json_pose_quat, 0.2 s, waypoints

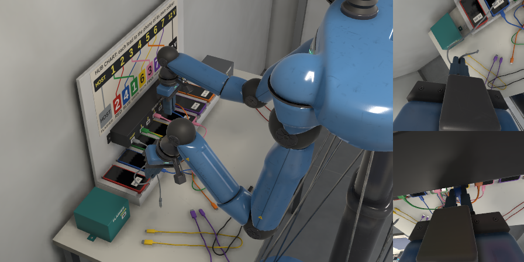R 623 -195 944, 0 0 -100, 1 -100 0, 15. L 468 203 1055, 47 -1 -88, -63 -71 -32, 3. Base. Camera -89 1055 2106, 33 -68 -66, -90 -44 1
{"right": {"position": [0.623, -0.195, 0.944], "rotation": [0.001, -1.000, -0.003, -0.001], "gripper": 0.015}, "left": {"position": [0.468, 0.203, 1.055], "rotation": [0.085, -0.897, 0.371, -0.225], "gripper": 0.003}, "base": [0.000, 0.000, 0.000]}

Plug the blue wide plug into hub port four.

{"right": {"position": [0.633, -0.197, 0.945], "gripper": 0.000}, "left": {"gripper": 0.005}}
